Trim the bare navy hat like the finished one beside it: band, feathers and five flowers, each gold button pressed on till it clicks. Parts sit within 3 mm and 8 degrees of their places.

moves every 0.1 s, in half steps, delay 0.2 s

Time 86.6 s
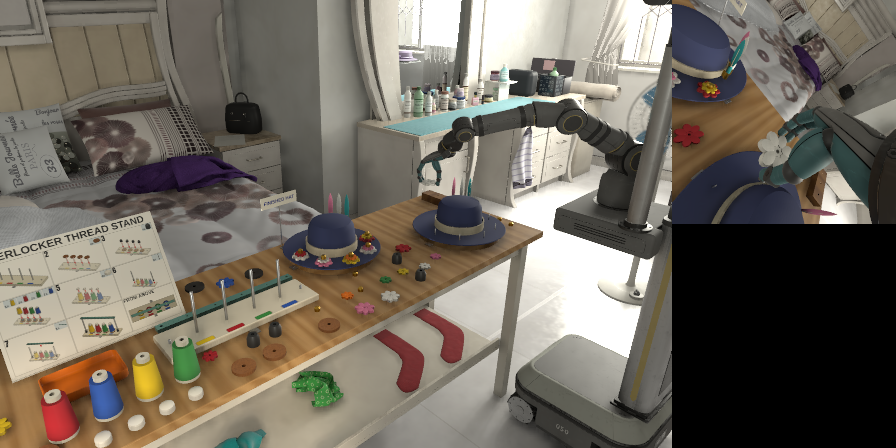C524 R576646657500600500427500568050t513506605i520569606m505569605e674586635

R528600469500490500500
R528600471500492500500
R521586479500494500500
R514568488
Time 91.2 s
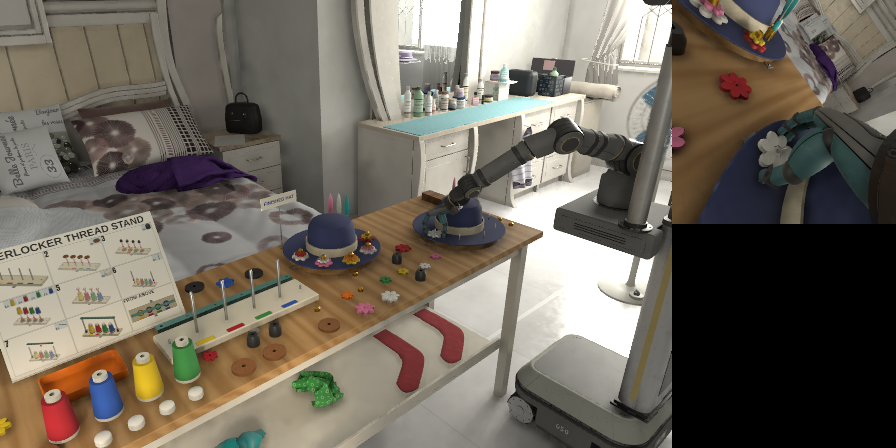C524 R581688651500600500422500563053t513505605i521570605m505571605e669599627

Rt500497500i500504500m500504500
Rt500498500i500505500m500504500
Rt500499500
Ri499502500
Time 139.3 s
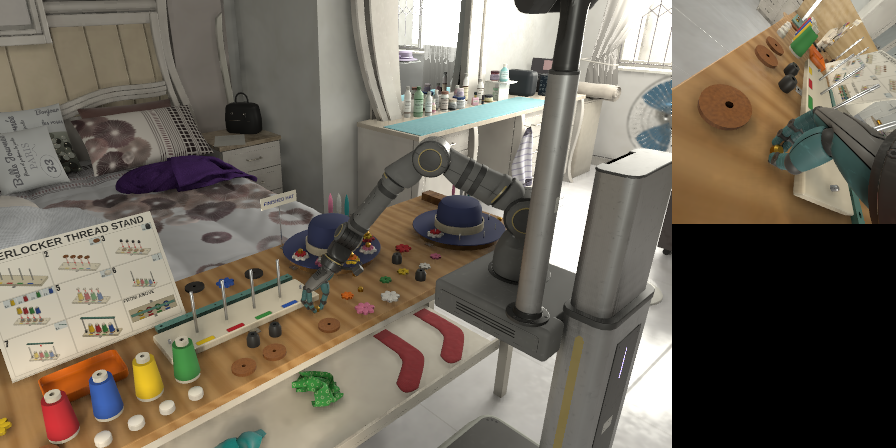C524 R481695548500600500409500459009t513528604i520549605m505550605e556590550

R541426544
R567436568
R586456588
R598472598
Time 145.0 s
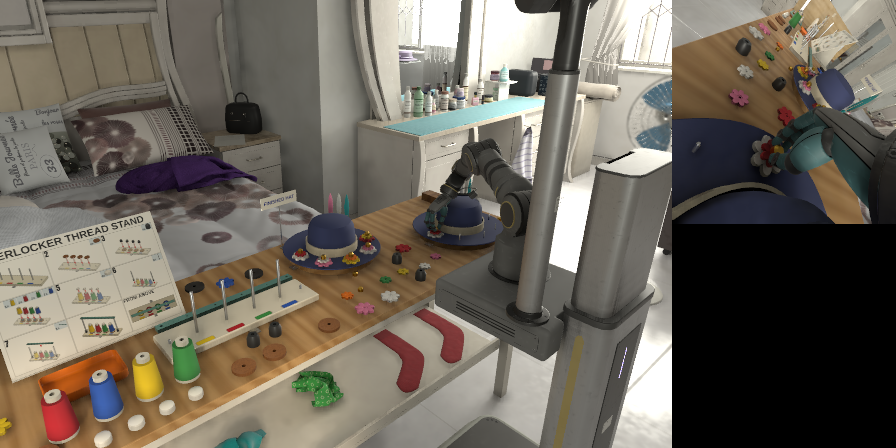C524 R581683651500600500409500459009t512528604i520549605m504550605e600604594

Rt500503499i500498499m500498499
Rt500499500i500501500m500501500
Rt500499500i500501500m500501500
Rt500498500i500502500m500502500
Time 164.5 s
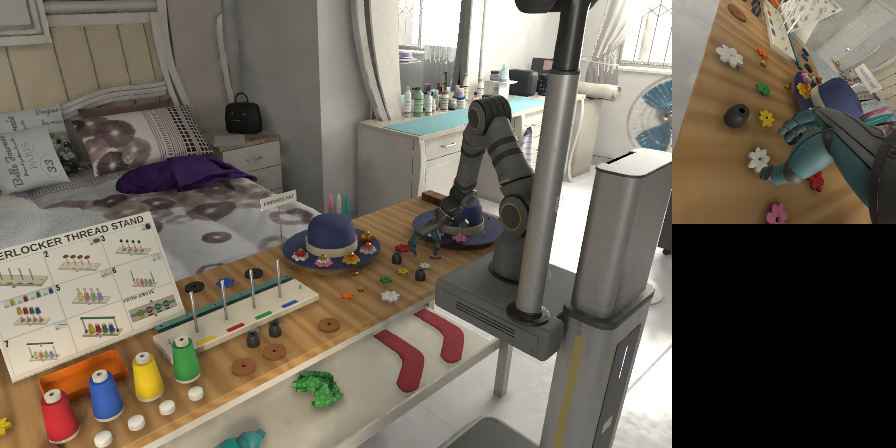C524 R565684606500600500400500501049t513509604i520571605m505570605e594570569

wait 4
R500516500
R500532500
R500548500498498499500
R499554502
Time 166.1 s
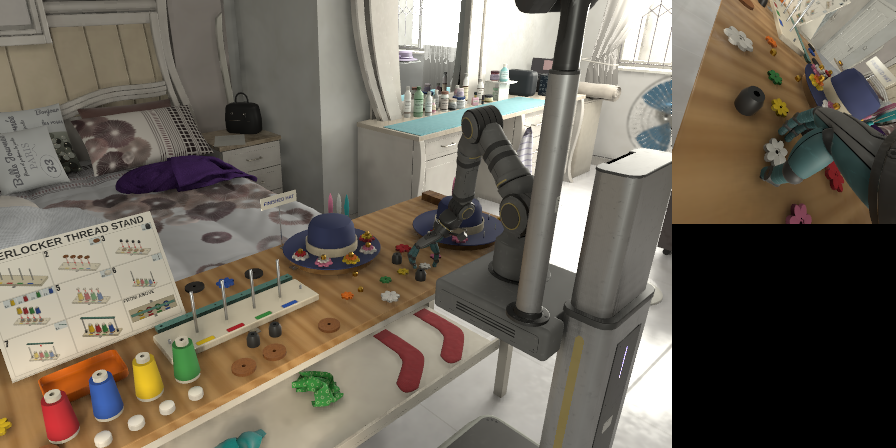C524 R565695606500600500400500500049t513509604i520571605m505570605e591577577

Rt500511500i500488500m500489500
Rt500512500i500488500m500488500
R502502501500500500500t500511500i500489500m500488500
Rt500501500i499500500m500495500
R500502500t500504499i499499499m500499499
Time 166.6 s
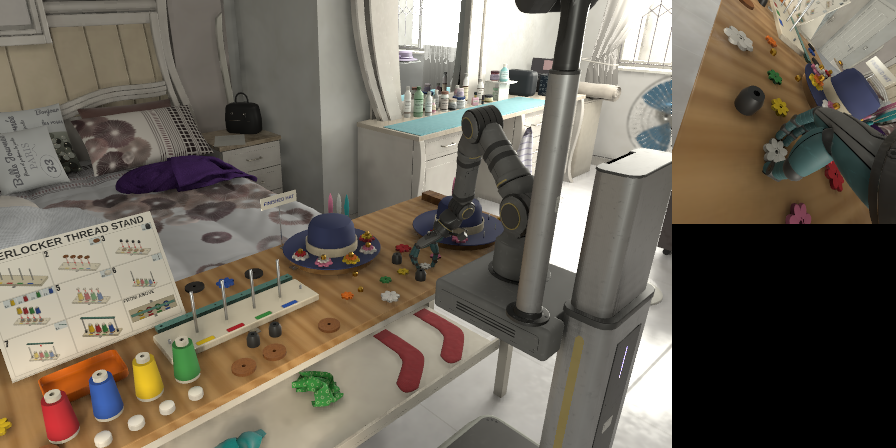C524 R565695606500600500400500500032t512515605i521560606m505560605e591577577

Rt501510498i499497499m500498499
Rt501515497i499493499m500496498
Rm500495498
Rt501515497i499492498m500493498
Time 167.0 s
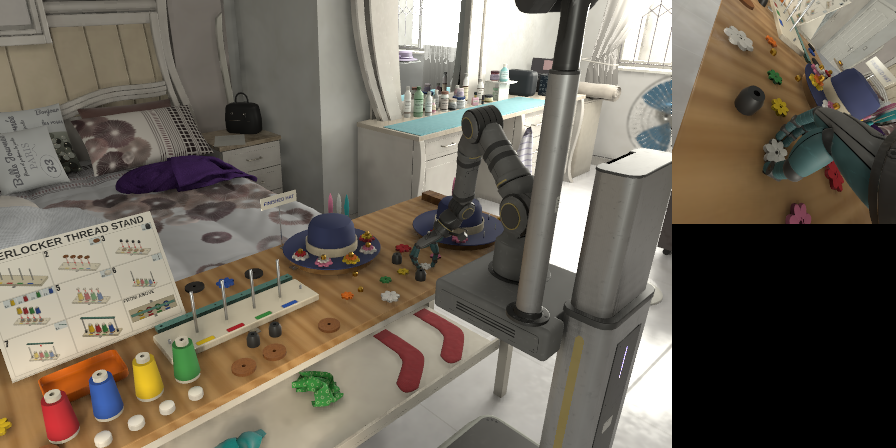C524 R565695606500600500400500500031t513516604i520560605m505560605e592577577

hold
hold
R502482501
R505460506
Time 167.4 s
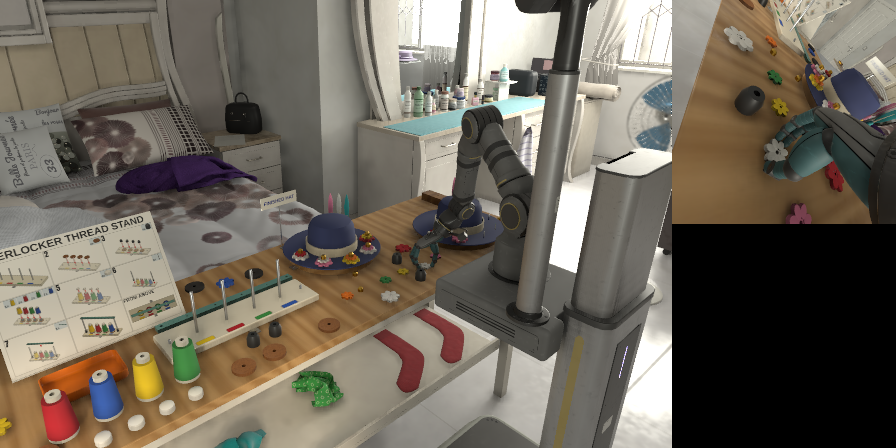C524 R565695606500600500400500500031t513516604i520559605m505560605e592577577

R518432518500496500500t501512498i500494499m500494499
R534416533500492500500t500510498i500495499m500495499
R557418555500488500500
R576430573500484500500t500511498
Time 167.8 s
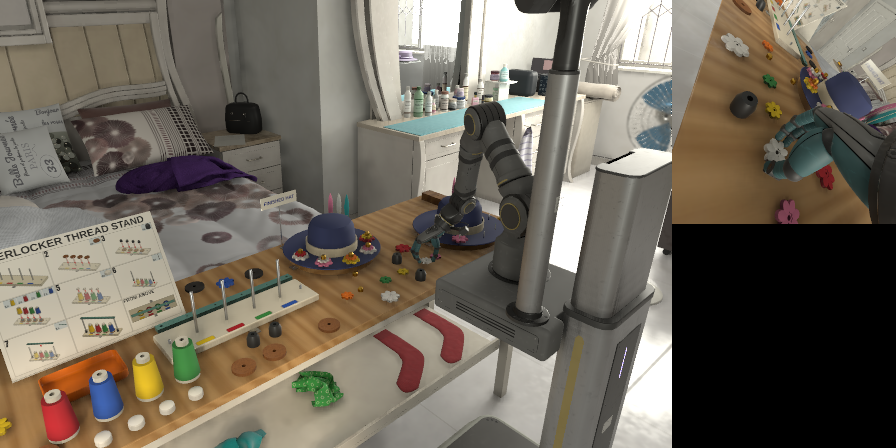C524 R568685609500600500400500498031t513516604i521559605m505560605e593573573

R589442585500482500500t501513498i499494499m500494498
R596448591500480500500t501511498i499495499m500495498
R598450592498480499500
R598454592498480499500
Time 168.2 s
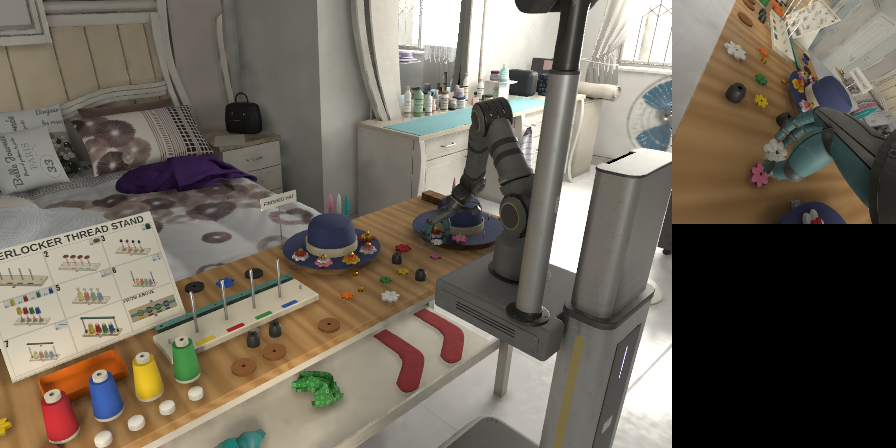C524 R579677620499600500401499489031t513516604i521560605m505560605e597573574

R595460587501480498500t501512498i499494499
R587472580501482498500t501513498m500494499
R567492562500486500500t501515497i499493499m500493498
R548508543500490500500
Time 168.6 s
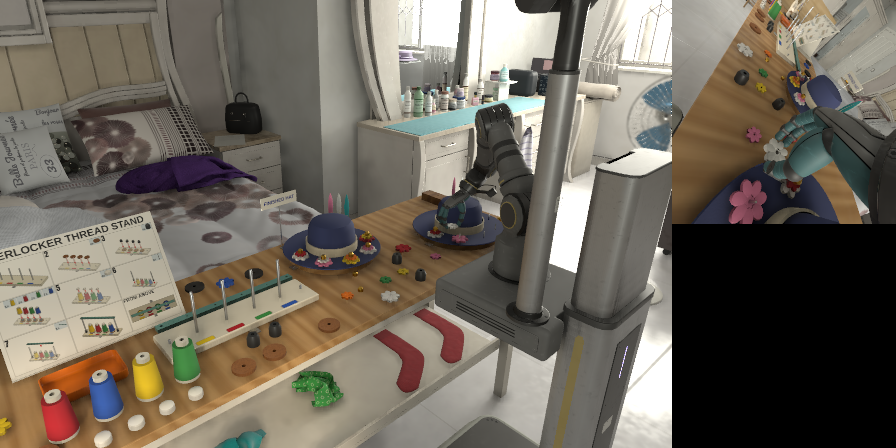C524 R593670634500600500402500479031t513516604i520560605m505560605e601579581

R526514525t501514497
Rt501512498i499494499m500494498
Rt500510499i499495499m500495499
R499502502
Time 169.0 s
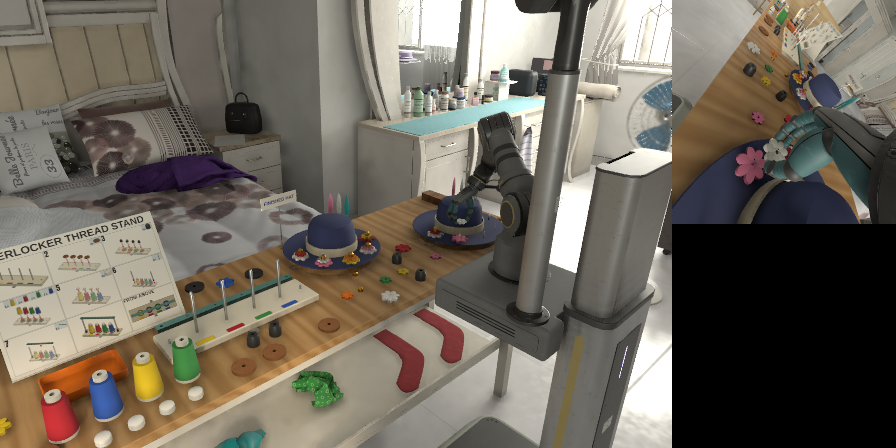C524 R599672640500600499403500475031t513516604i520560606m505560605e604585586

Rt500510498
hold
R500502500
R500512500
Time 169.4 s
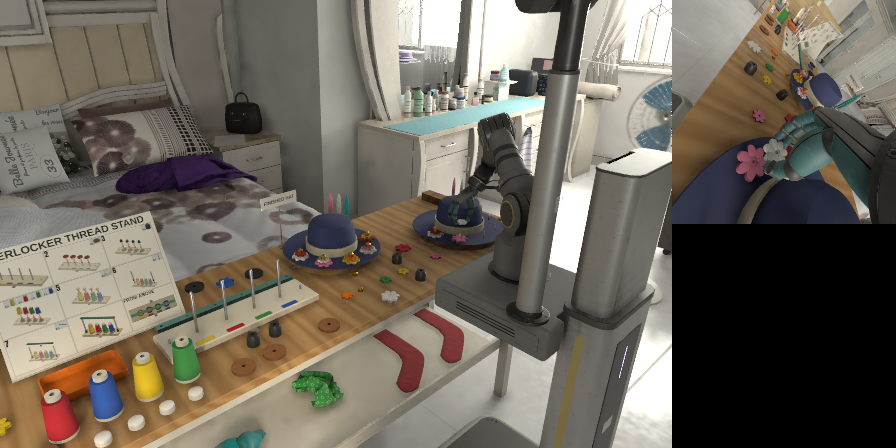C524 R599672640500600500403500475031t512516605i520560606m506560605e604585586

R498524499
R498536501
R498540501
R499538502
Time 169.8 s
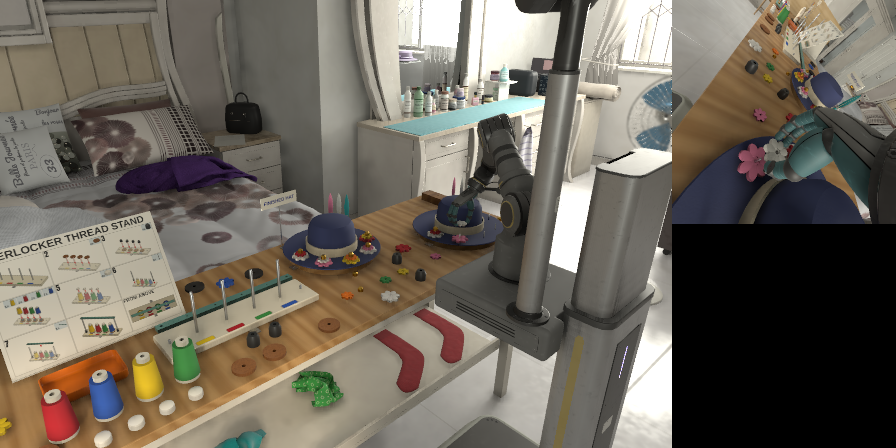C524 R599675640500600500403500474031t512516604i520560606m506560605e604586587

R500530500
hold
R500510500
hold
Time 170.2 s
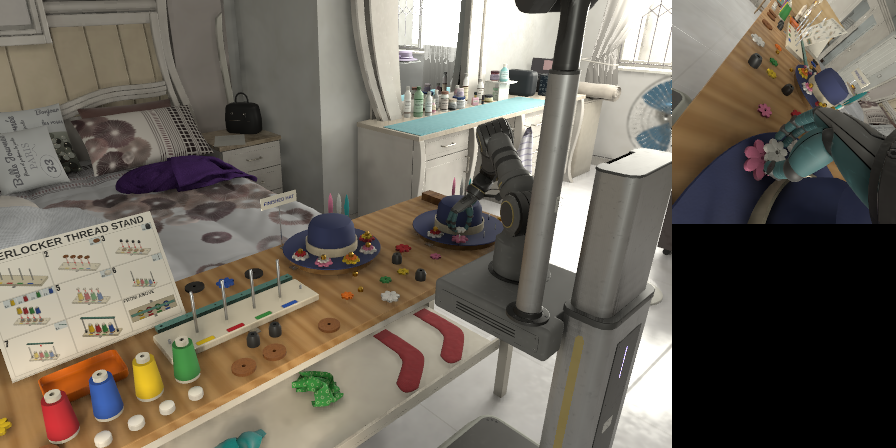C524 R599680640500600500403500475031t512516604i520560606m506560605e604589588

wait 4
R501500498
R501504498
R501508498
R500512500t502510498
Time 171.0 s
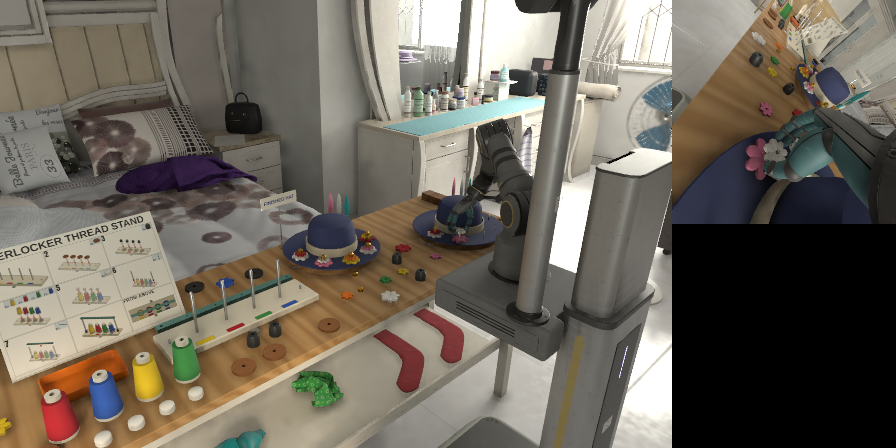C524 R599681640500600500403500475031t512516604i520560606m506560605e604589589

R500514500
R500514500
R500514500
R500514500
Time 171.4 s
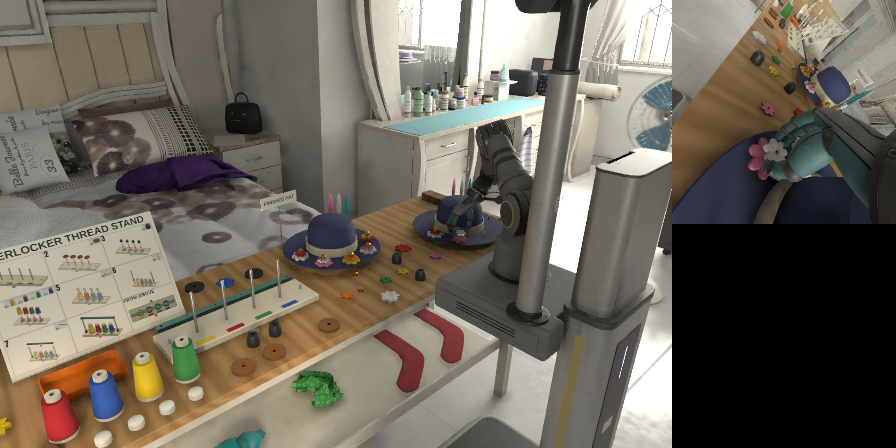C524 R599682640500600500403500475031t513516604i520560606m506560605e604590589

R500514500
R500512500
Rt499510499m499495498
hold
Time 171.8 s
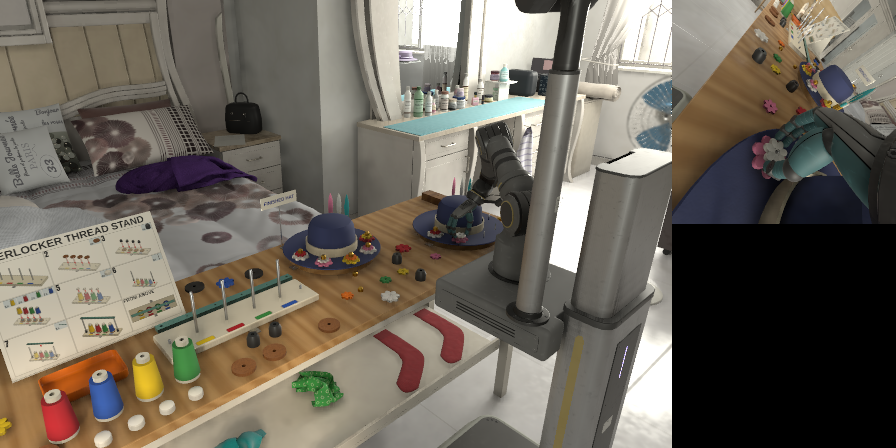C524 R599685640500600500403500475031t514516604i520560606m506560605e604592590

hold
hold
Rt500505499i500497499m500498499
Rt501500500i501500500m501500500
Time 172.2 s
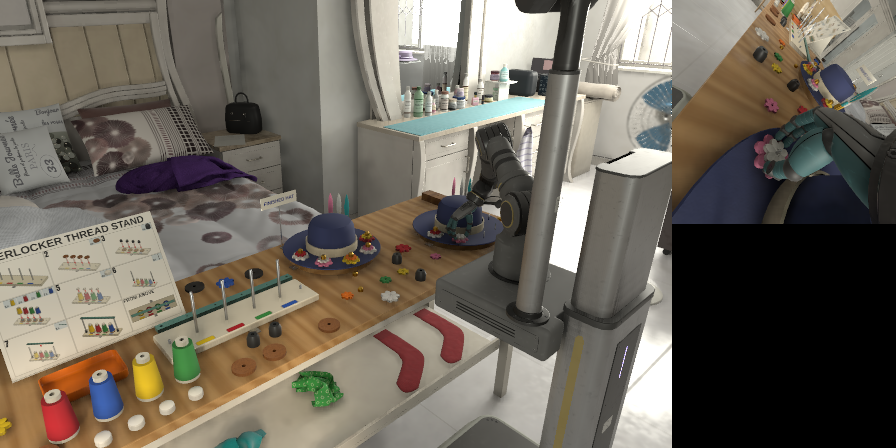C524 R599685640500600500403500475031t513516605i520559605m505559605e605592590

R500498500t500499500i500501500m500501500
Rt500499500i500502500m500502500
Rt500498500i499503500m500502500
Rt500497500i500503500m500503500
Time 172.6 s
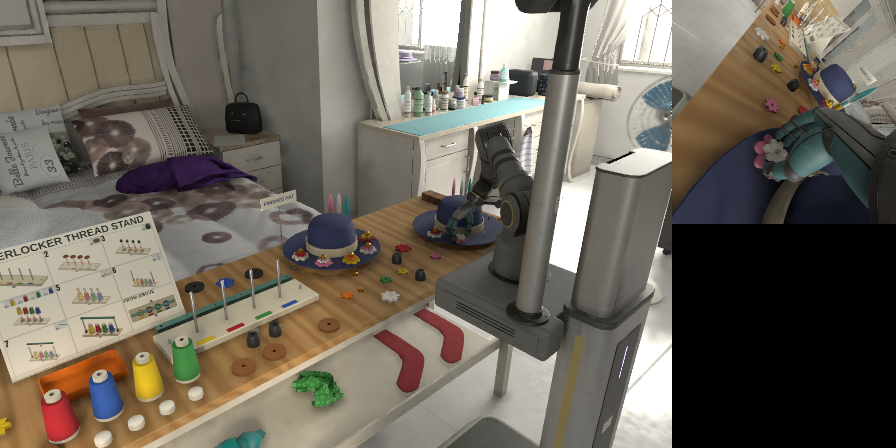C524 R599685640500600500403500475034t513514605i521561605m505561605e605592590

Rt500497500i500505500m500505500
Rt500499500i500504500
hold
hold
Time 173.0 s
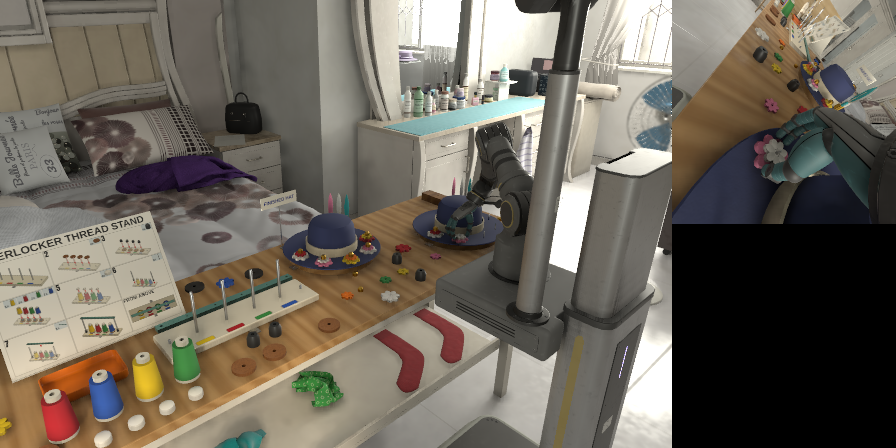C524 R600685640500600500403500475041t513511605i520566605m505566605e605592590

hold
R499498502
R499496502m501500500
R500494500
R500492500
R498490499
R498482499
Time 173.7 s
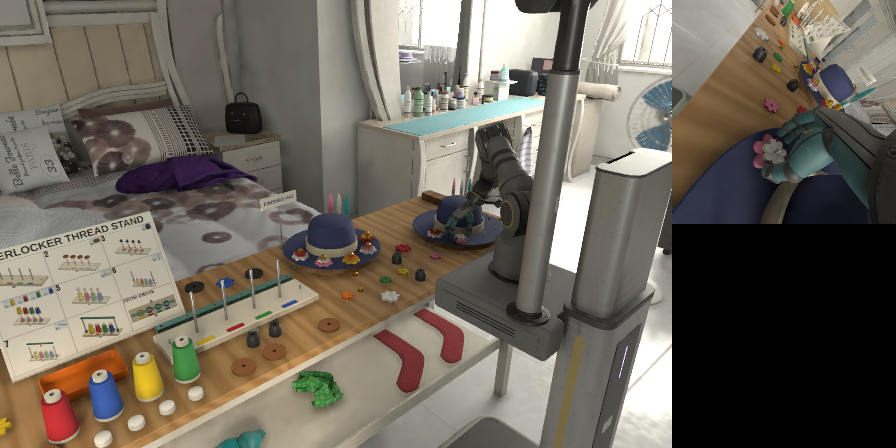C524 R600685640500600500403500475042t513512605i520566605m506567605e604592590

R500472500
R500464500
R500458500
R500464500
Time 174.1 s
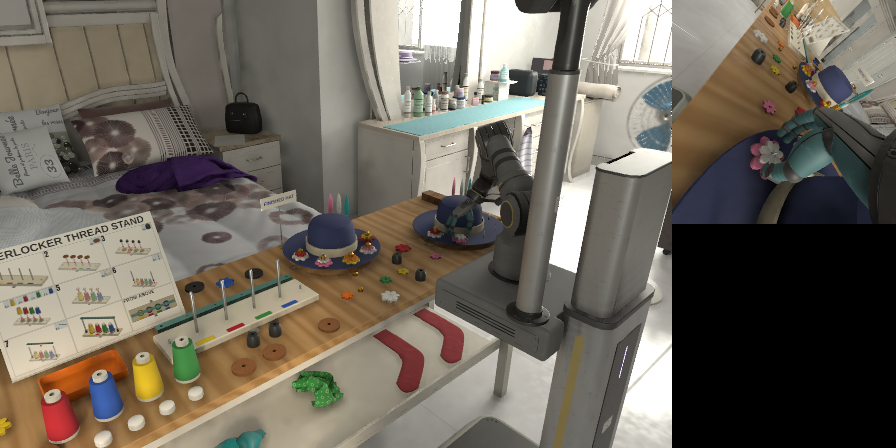C524 R599682640500600500403500474042t513512605i520566605m506567605e604590589

hold
hold
hold
hold
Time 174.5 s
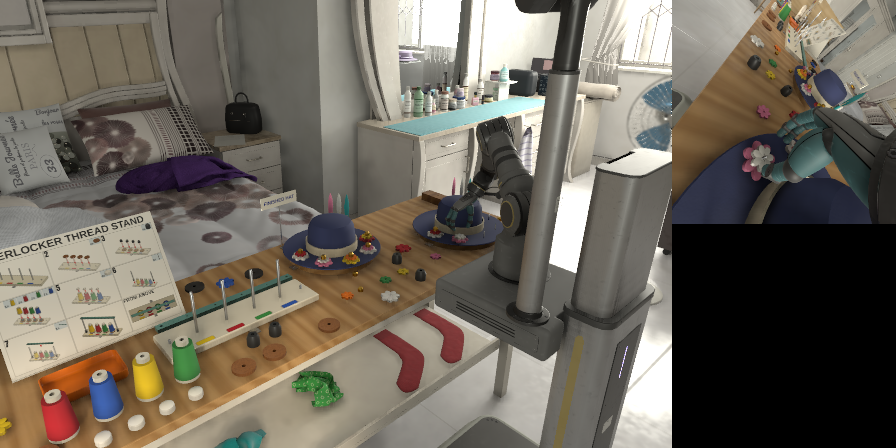C524 R599677640500600500403500475042t513512605i520566605m506567605e604587587

R483490487500504500500t500503500i500497500m500497500
R464482473500506500500t500505500i500495500m500495500e489462474
R433480451500512500500t500505500i500495500
R409486433500518500500t500501500i500499500m499500500
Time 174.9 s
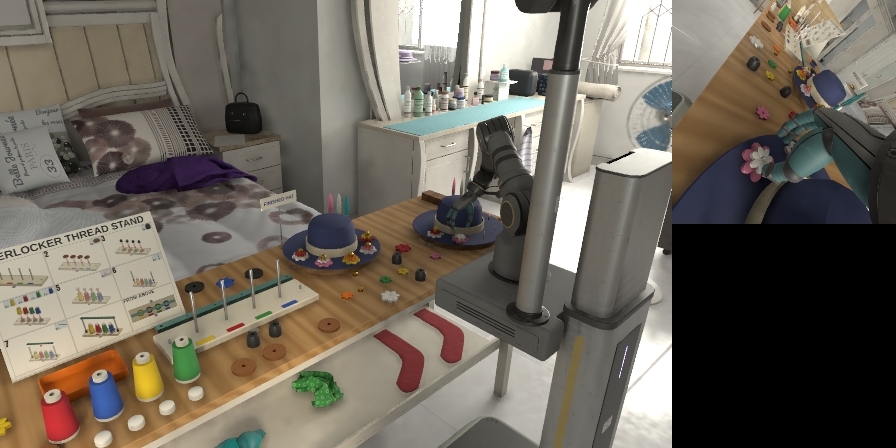C524 R597675638500600500403500476036t513515605i520563605m506563605e603585586

R391494419500522500500t500505499i499497500m500498500
R381500410500524500500t500502500i500498500m500498500
R378502405500524500500t500504500
R378504405500524500500t500508498i500495499m500496499
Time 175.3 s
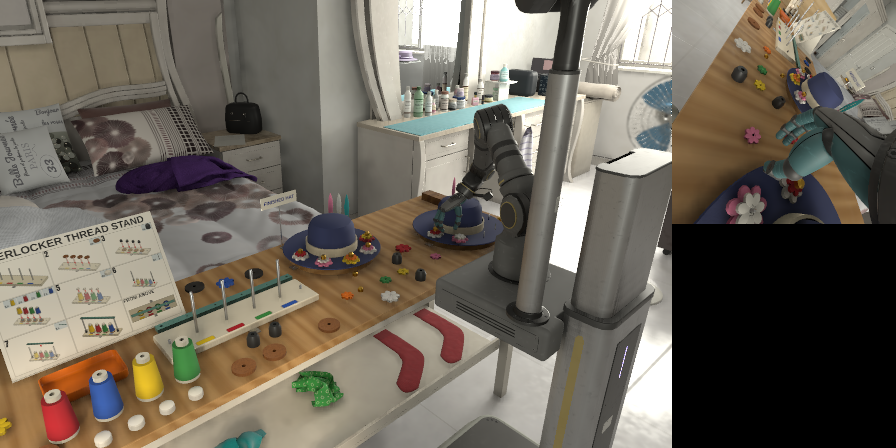C524 R583674627500600500401500486030t513518604i520560605m506561605e598575577

R378504405498526499500t499500500i500500499m500499500
R378504405498526499500t500498500i500501500
R376504404498526499500
R376504404500524500500
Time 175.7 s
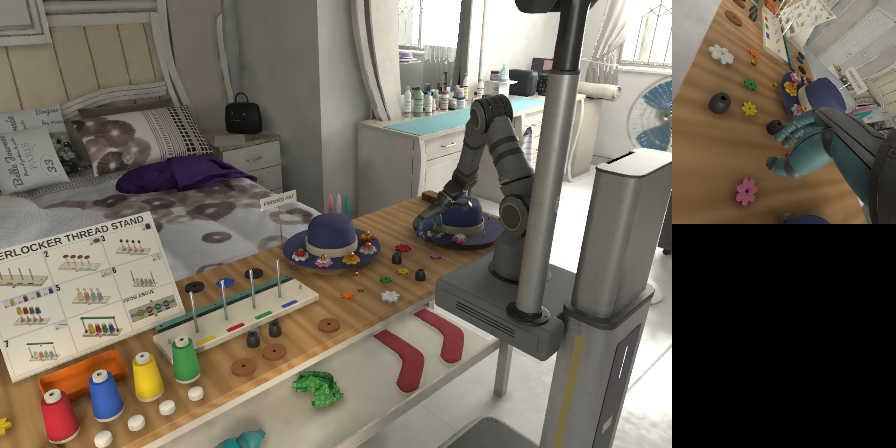C524 R564675613500600500400500500026t512520604i520559605m506559605e594568566

R378504405500524500500m500501500
R378504405500524500500
R378502405500526500500
R378502405500526500500
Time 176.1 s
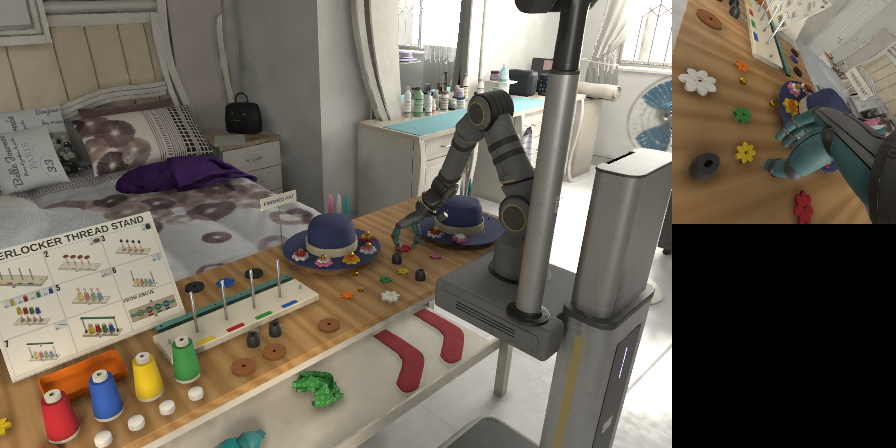C524 R544676598500600500401500513029t513519604i520560605m506560605e590564558

R378504405500526500500
R379508408500524500500
R390522413499522502500
R406536424499520502500
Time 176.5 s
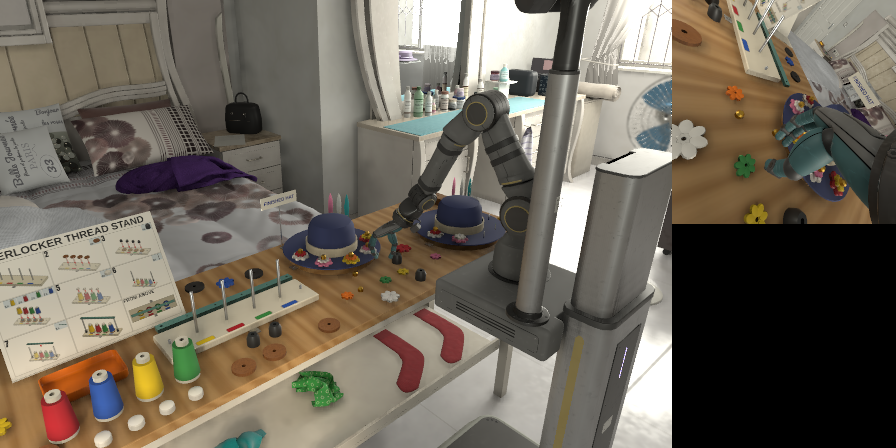C524 R525676584500600501404500526029t513519604i520560605m506560605e584564552

R434548449
R461550471500510500500
R482538490
hold
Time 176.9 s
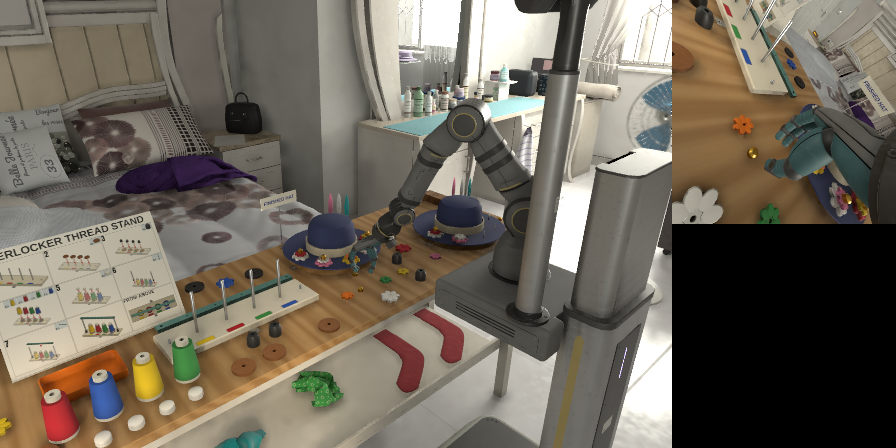C524 R513683573500600500406500534029t513519604i520560605m506560605e572569545

R498508499
hold
hold
hold
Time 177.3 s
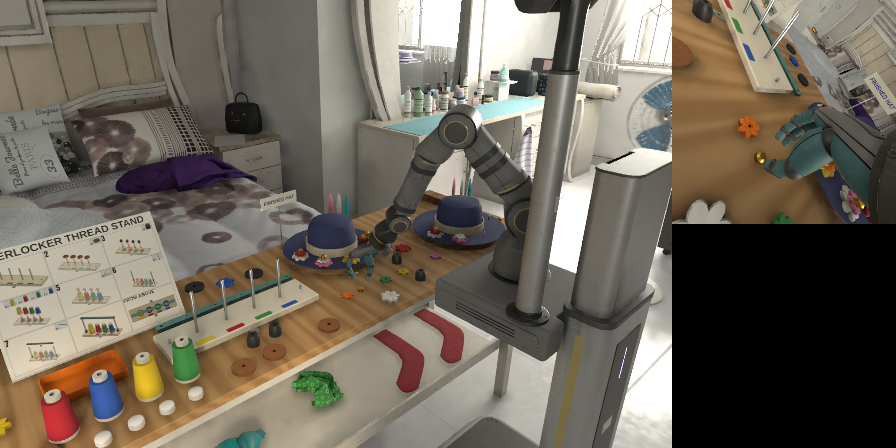C524 R512685573500600500407500536029t513519604i520560605m506560605e570571544

R502512501
R502526501
R502542501
R500548500
R500544500
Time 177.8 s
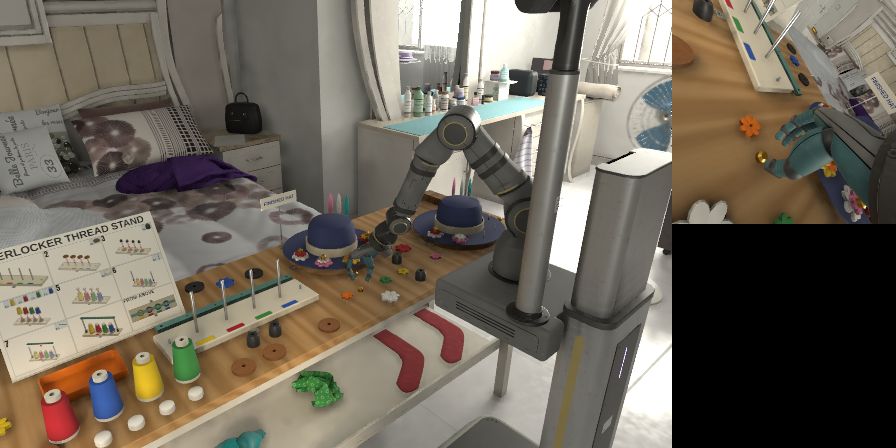C524 R512688573500600500407500535029t513519604i520560605m506560605e567573544

R502534501
R502520501
hold
hold
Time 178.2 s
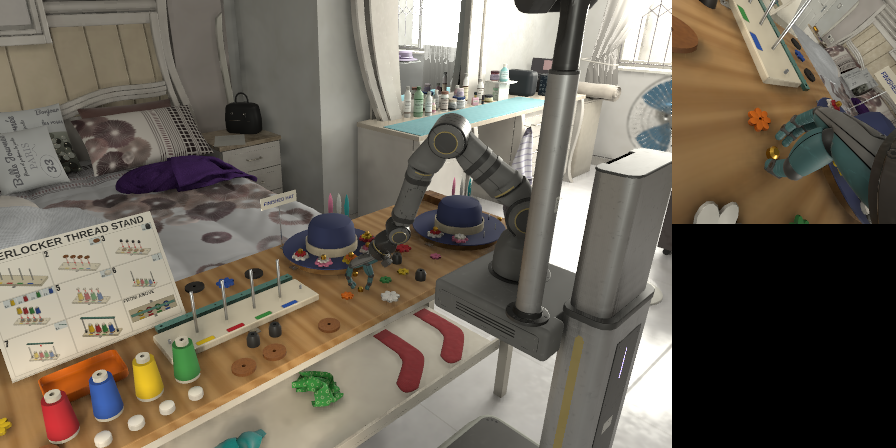C524 R512694573501600500407501536029t513519604i520560605m506560605e563577544

hold
Rt500502500i500498500m500498500
Rt500505500i500495500m500495500
hold
Rt500504500i500495500m500495500
Rt500504500i500495500m500495500
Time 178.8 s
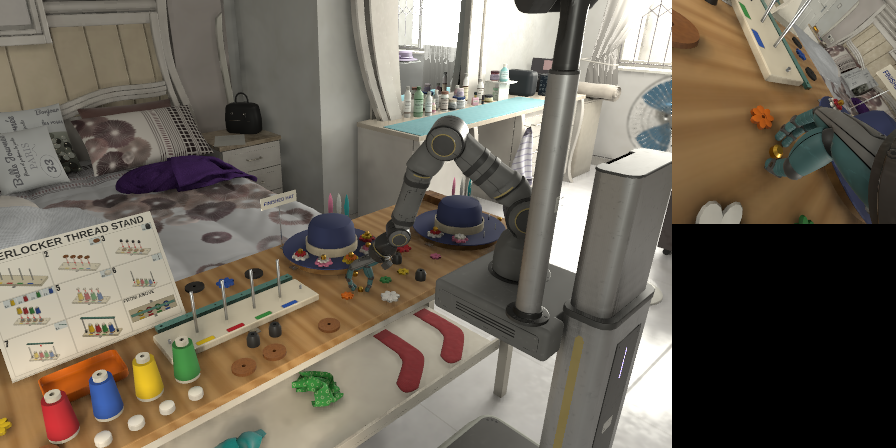C524 R512695573500600500407500536023t513521604i520557605m506557605e563577544

Ri500495500m500495500
Rt500503500i500495500m500495500
Rt500504500i500495500m500495500
Rt500499500i500494500m500501500
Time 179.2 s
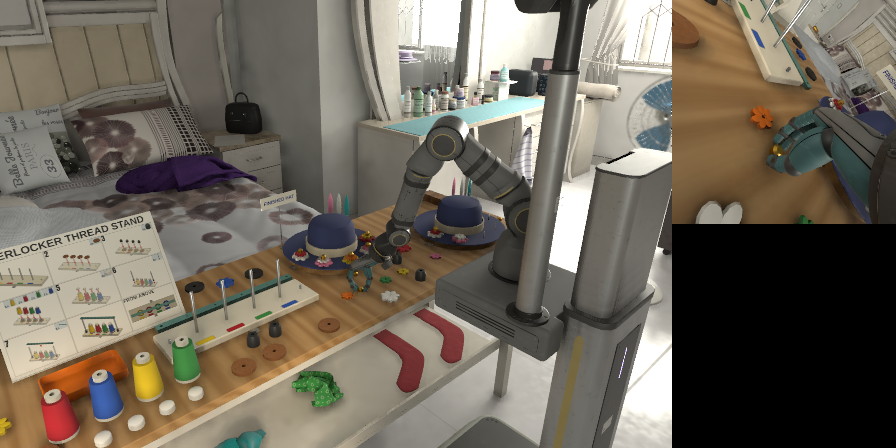C524 R512695573500600500407500536013t513525604i520551605m506551605e563577544

Ri500494500m500501500
Rt500506499i499498499m500497499
Rt501513497i499497498m499493498
Rt502517495i498495497m499492497
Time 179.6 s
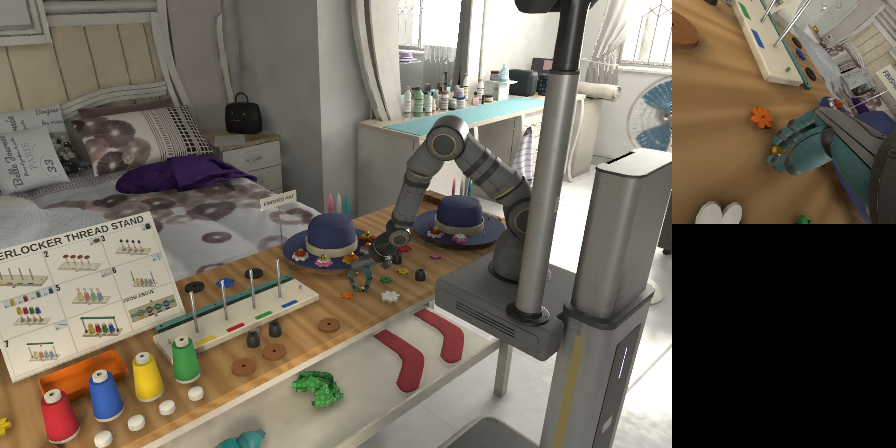C524 R512695573500600500407500536012t513524605i521547606m506551605e563577544

Rt501511497i499496498m500495498
Rt501509497m500495498
Rt500509497
hold
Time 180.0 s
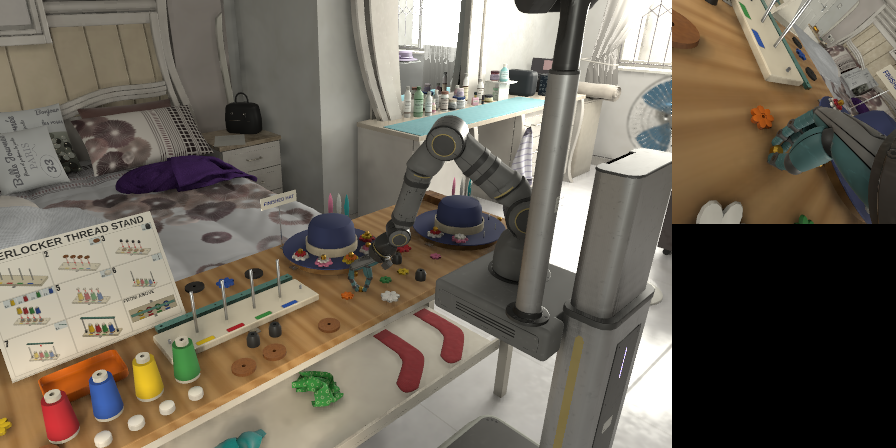C524 R512695573500600500407500536009t513527604i520548605m505550605e563577544

hold
R501480502
R507458506
R525434520
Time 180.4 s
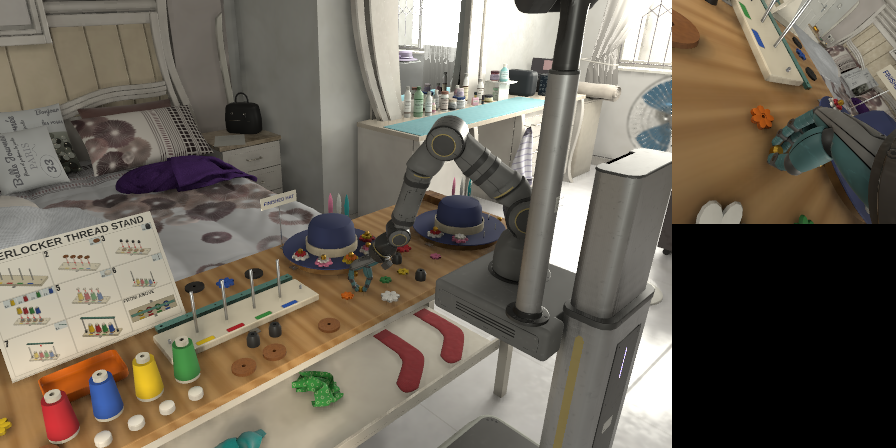C524 R512695573501600500407500536010t513527604i520548605m505550605e563577544

R549426538
R576436560e580448534
R597454575e578460540
R610470585e570472544
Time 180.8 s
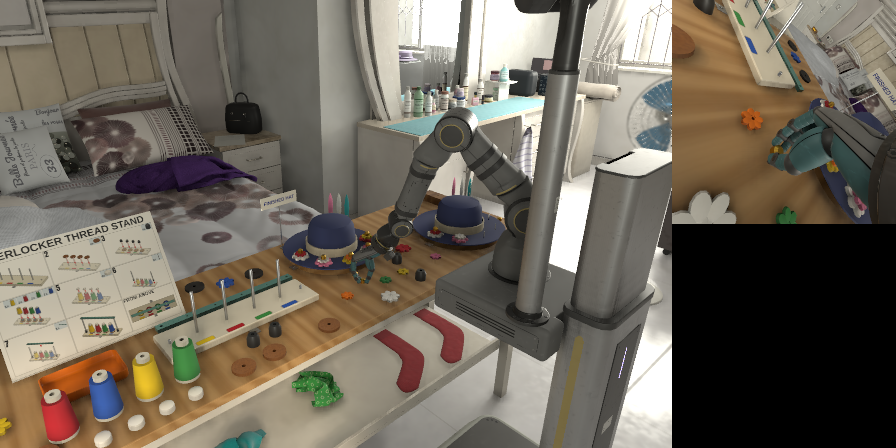C524 R516686576500600500407500536009t513527604i520548605m505550606e573569547

R616478587e567478543
R618480587e563484540
R620482588e556488536
R619480590e551492532
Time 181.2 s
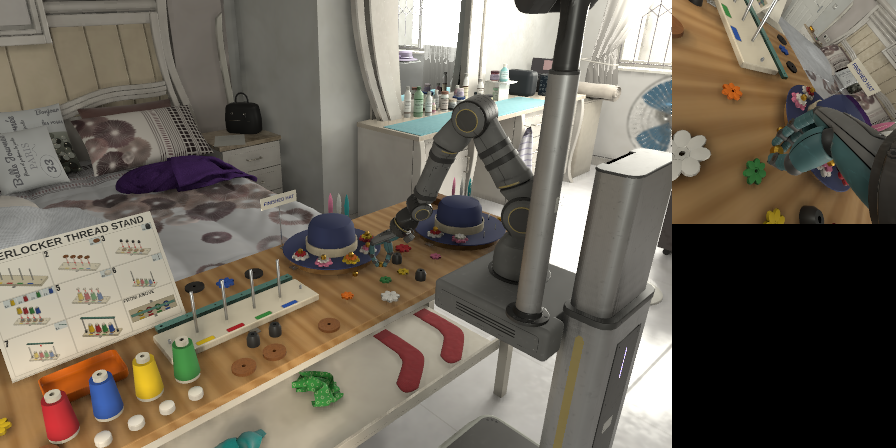C524 R535680590500600500407500536009t513527604i520548605m505550606e583565553

R619482590e543498530
R617482589
R617482589t500511497m500493497
R618482587t500509497i499497499m500494497
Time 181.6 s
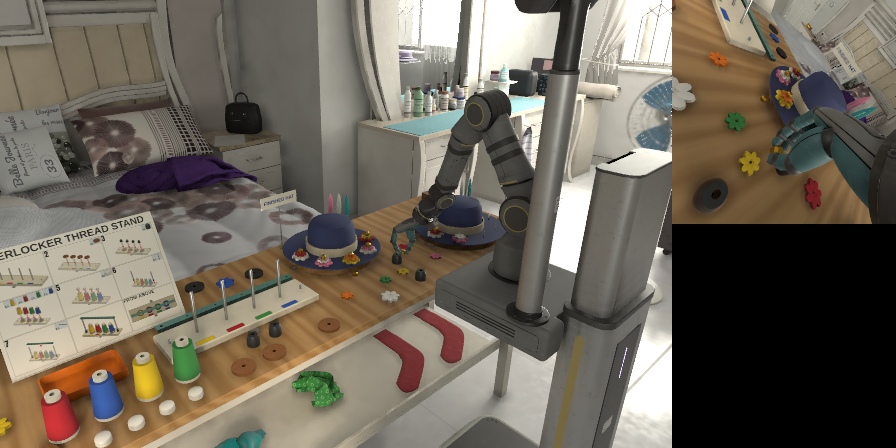C524 R550678602500600500407500536009t513527604i520548605m505550606e590564558

R620482588t500511497m500493497
R620482588t500510497
R619482590500500500500t500511497i499496499
R619482590t500513496
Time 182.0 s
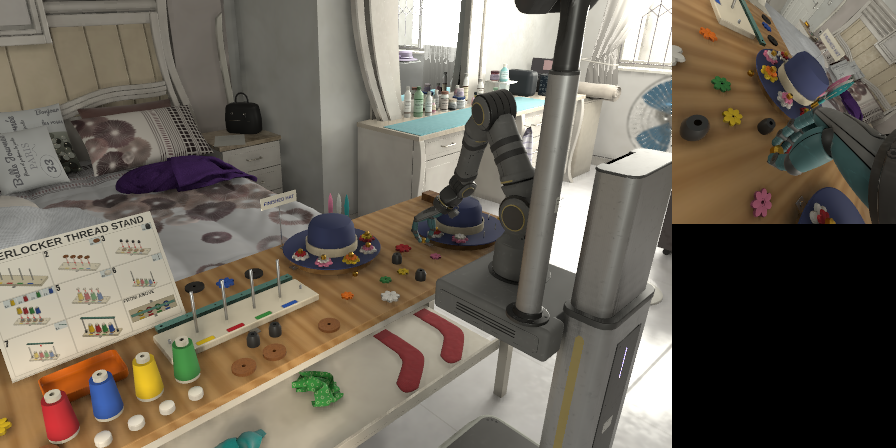C524 R571674618500600500406500535009t513527604i520548605m506550606e595566564

R617484589i499495498m499492496
R611488583
R600498576
R578512559500500500500i499496499
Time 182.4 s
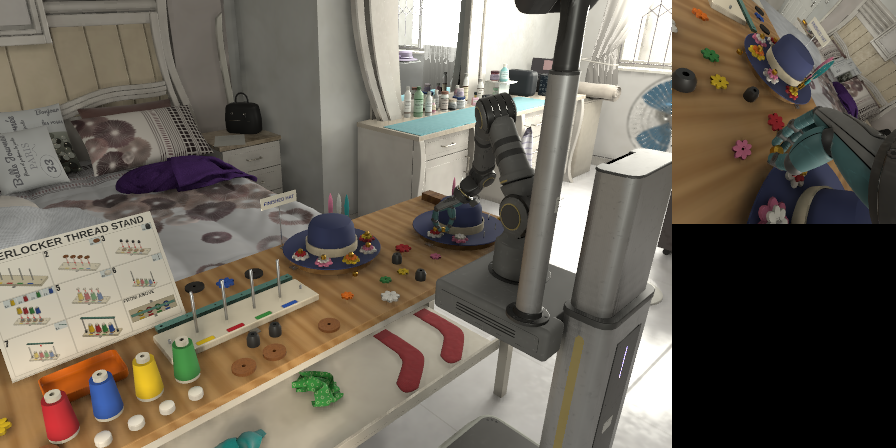C524 R586672630500600500406500535009t513527604i520548605m505550605e598571572

R554522541
R530522524
hold
Rt499509497i499498499m500494497
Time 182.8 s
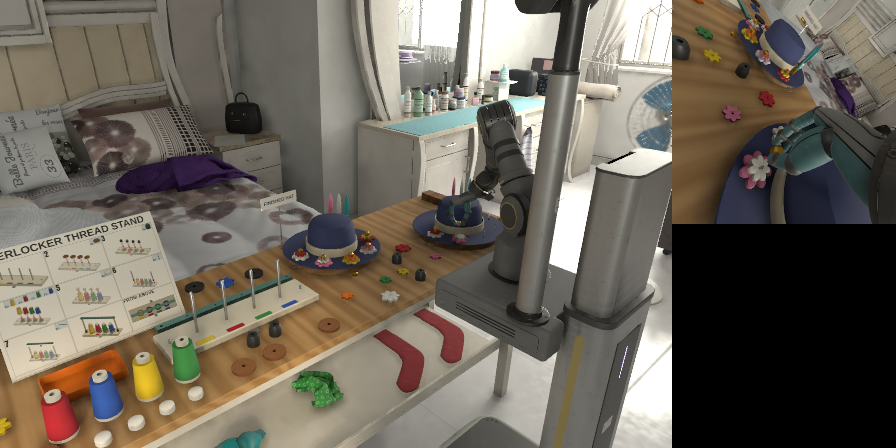C524 R598674639500600500406500535009t513527604i520548605m505550605e601577579

hold
hold
R500512500
R498524499
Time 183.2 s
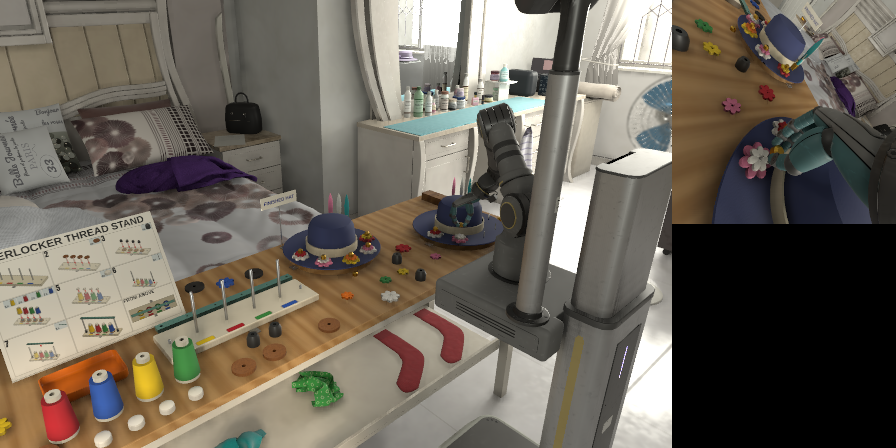C524 R600675640500600500406500535010t513527604i520548605m505550605e601577579

R499532498
R501530498
R500520500
hold
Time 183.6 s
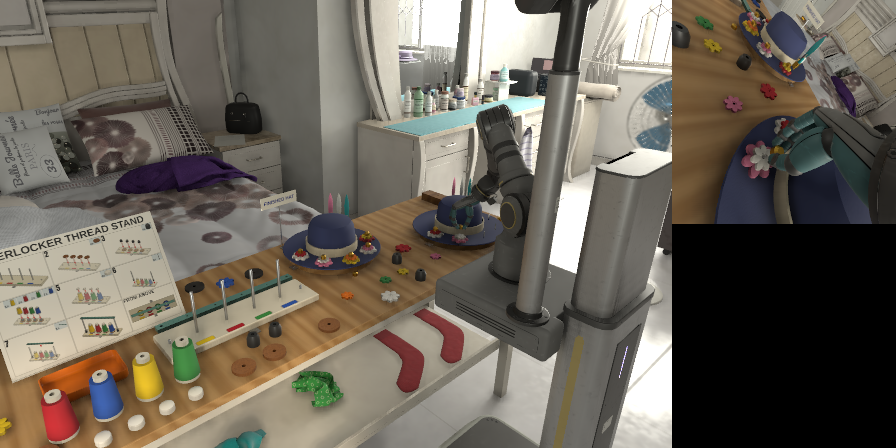C524 R599678640500600500406500535010t512527604i520548605m505550605e601579581

hold
hold
hold
hold
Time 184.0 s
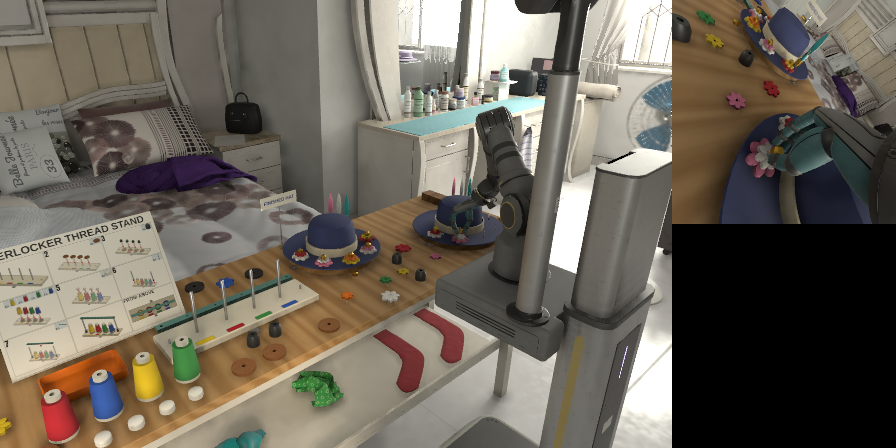C524 R600680640500600500406500535010t512527604i520548605m505550605e602580582

R501500498
R501502498
R501504498
R498506499
R498508499
R499508502
R499508502
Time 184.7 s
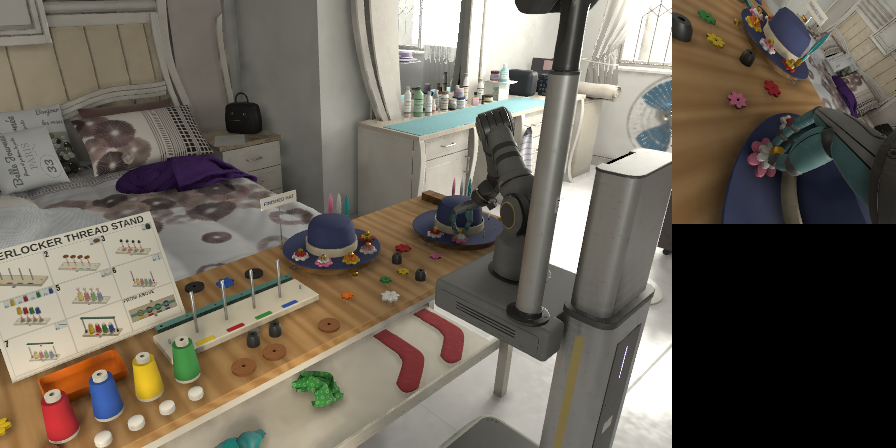C524 R599681639500600500406500535010t512527604i520548605m505550605e602580582

R499508502
R500508500
R500508500
hold
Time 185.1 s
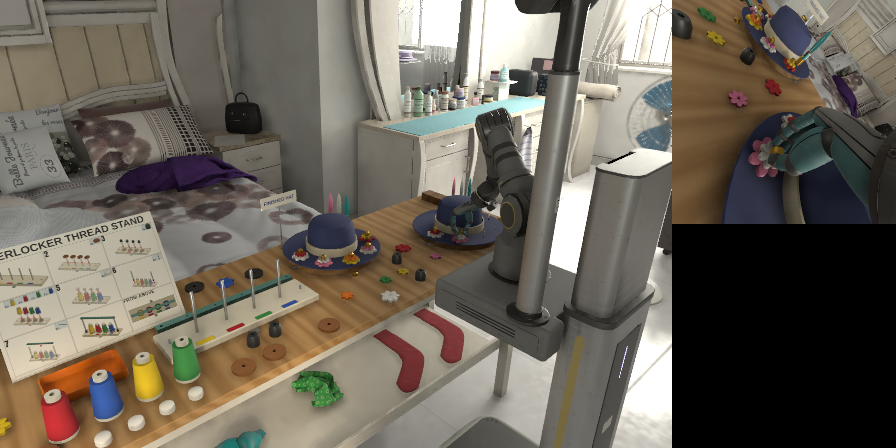C524 R599683640500600500406500535010t512527604i520548605m505550605e602581583

hold
hold
hold
Rt500505499i500499500m500497499
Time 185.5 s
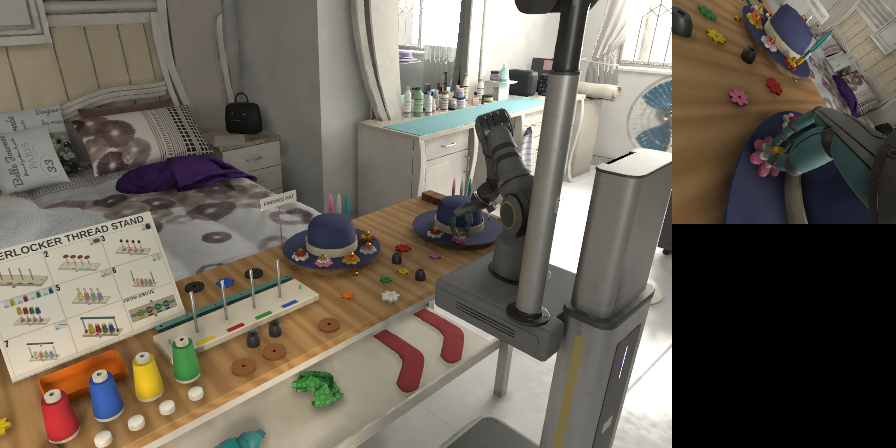C524 R600683640500600500407500535010t512527604i520548605m505550605e602581583

Rt501500500i500499500m500499500
Rt500499500i500501500m500501500
Rt500498500i500502500m500502500
Rt500498500i500503500m500502500
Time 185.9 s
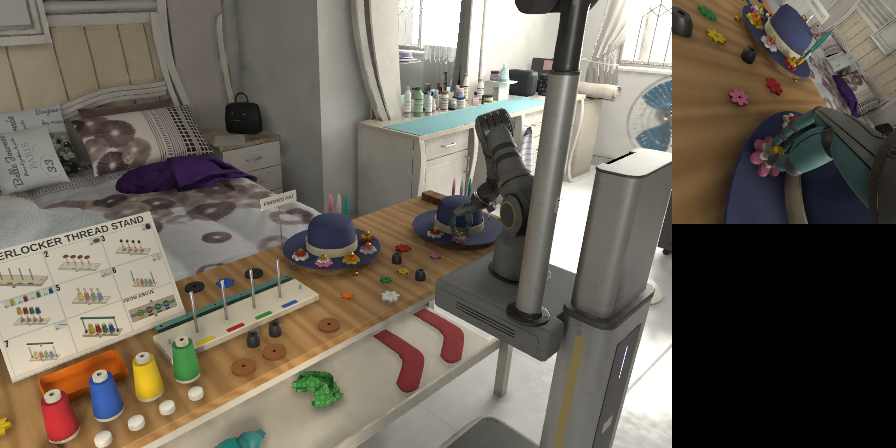C524 R599683640500600500406500535012t513525604i520549605m505551606e602581583

Rt500497500i500503500m500503500
Rt500497500i500504500m500504500
Rt500499500i500505500
hold
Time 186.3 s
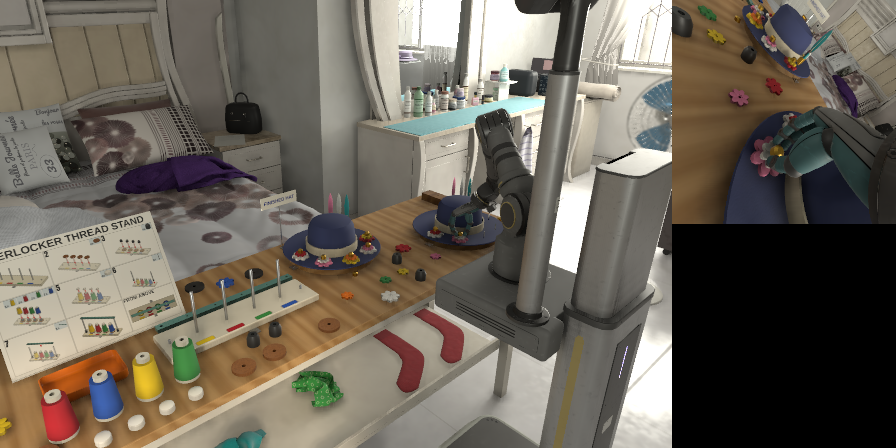C524 R600683640500600500406500535018t513523604i520552605m505554606e602581583

hold
R500496500
R500492500
R500482500
